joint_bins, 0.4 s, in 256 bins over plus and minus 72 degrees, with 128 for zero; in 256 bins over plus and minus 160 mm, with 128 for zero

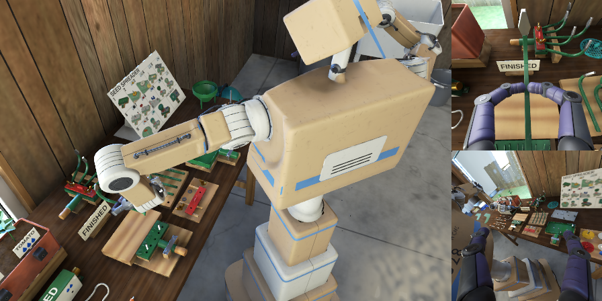R joints 66 59 -37 124 -57 29 -157, 339 -123 1351, 7 91 -40, 86 -26 -44, 126, tips 0 -74 146, 0 74 147. L joints 34 87 -110 110 36 -52 -161, 259 619 981, 53 53 -66, 71 -71 1, 2, tips 0 9 130, 0 -9 131. Torso joints 695. Base. Camera -554 540 1955, 65 -27 -71, -39 -92 -1

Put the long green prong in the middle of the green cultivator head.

128 128 128 128 128 128 128 255 128 128 128 128 128 128 124 131 125 125 133 136 129 0 128 128 128 128 128 128 128 128 128 128
